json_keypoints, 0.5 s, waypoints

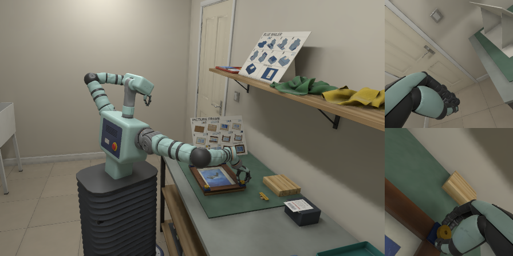R 466 -526 897, -1 -1 -100, 86 -51 -1, 23, tips 13 22 104, 20 57 105, 6 58 105. L 410 361 1156, 1 0 -100, -100 3 -1, 0, tips 12 -36 104, 20 -41 105, 6 -43 105. Base. Camera -618 -1248 1635, 65 69 -33, 74 -67 5
{"right": {"points": [467.1, -525.6, 1016.8, 447.1, -515.3, 897.0, 484.0, -537.2, 896.6], "thumb": [13.0, 21.9, 104.2], "index": [20.1, 57.0, 105.0], "middle": [5.7, 57.9, 104.7]}, "left": {"points": [409.0, 361.5, 1275.6, 399.8, 361.7, 1155.6, 419.8, 361.1, 1155.7], "thumb": [11.7, -35.9, 103.9], "index": [19.9, -41.5, 105.4], "middle": [5.5, -43.4, 104.8]}, "base": [0.0, 0.0, 0.000]}

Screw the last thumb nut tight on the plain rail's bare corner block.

{"right": {"points": [467.5, -526.7, 1017.8, 446.9, -536.6, 897.9, 486.3, -516.9, 897.7], "thumb": [13.0, 20.9, 104.2], "index": [20.1, 57.1, 105.0], "middle": [5.7, 57.4, 104.4]}, "left": {"points": [409.7, 361.6, 1275.4, 400.5, 361.9, 1155.3, 420.5, 361.2, 1155.5], "thumb": [12.1, -38.6, 102.9], "index": [20.3, -40.7, 104.7], "middle": [5.6, -41.4, 104.2]}, "base": [-0.3, -0.6, 0.000]}
